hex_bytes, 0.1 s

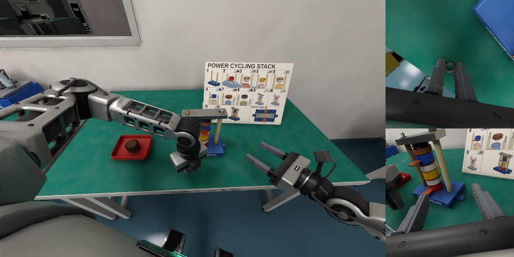R 214 359 241, -60 17 78, 79 0 61, 68. L -11 450 224, 0 100 0, 84 0 54, 16. Base. Head 17 46. Camera 489, 0 72 70, 100 0 0

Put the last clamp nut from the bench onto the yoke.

80080080080080080060E7CD7D97808008016ABFFF800800800800800
